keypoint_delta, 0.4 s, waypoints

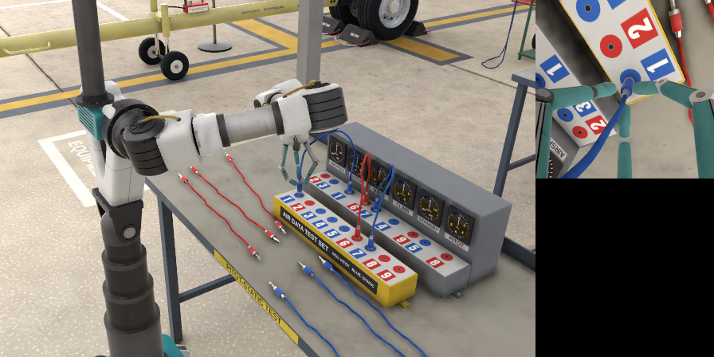R 108 893 1575, 14 99 9, -89 8 46, 23, tips 0 -18 199, 15 9 199, -16 9 200. Base. Camera 1020, 0 49 87, 100 -1 0

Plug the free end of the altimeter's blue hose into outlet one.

R500499501487501507514498493t500507500i493495500m507495500 B500500500
